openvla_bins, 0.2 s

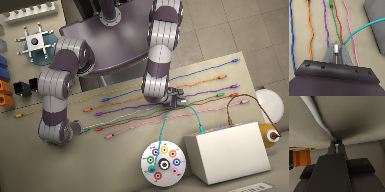R -476 214 1306, -74 30 60, 27 95 -14, 12. L 194 26 1331, 70 17 69, -8 98 -17, 23. Base. Camera 1343, 0 -15 -99

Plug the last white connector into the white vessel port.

128 128 128 128 128 128 0 122 126 120 128 128 128 62 128 128 128
